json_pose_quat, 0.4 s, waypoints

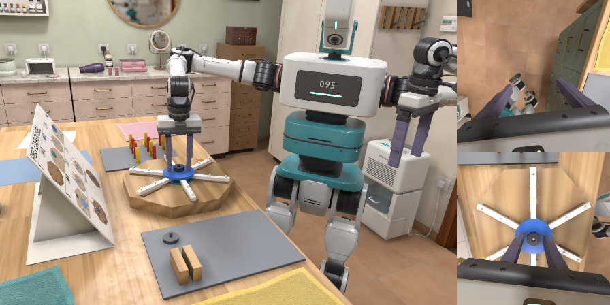R 421 -386 959, 0 -1 -100, -61 79 -1, 49. L 364 248 1107, 0 0 -100, 89 -45 0, 115. Base. Camera 1314 146 1442, -86 -35 -38, -39 92 5
{"right": {"position": [0.421, -0.386, 0.959], "rotation": [0.001, -0.323, 0.946, -0.005], "gripper": 0.049}, "left": {"position": [0.364, 0.248, 1.107], "rotation": [0.000, 0.851, 0.526, 0.002], "gripper": 0.115}, "base": [0.000, 0.000, 0.000]}

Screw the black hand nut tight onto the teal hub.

{"right": {"rotation": [-0.003, -0.729, 0.684, -0.003]}}
